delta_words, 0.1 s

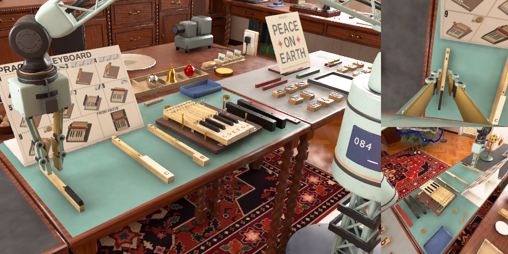R -351 559 862, 0 100 0, 75 0 67, 19. Base. Camera 624, 2 45 89, 100 -3 0

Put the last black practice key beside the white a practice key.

R down 1 away 1 tipaway 0 B500500500
